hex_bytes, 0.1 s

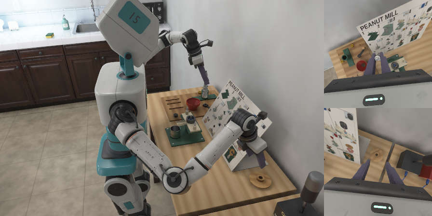R 354 744 725, 38 91 18, 42 0 -91, 60. L 217 635 1194, 38 93 -2, -7 0 -100, 16. Base. Camera 924, -2 56 83, 100 3 0

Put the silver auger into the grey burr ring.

8008008008008008008727418EE7E47FC7FC80AFFF800800800
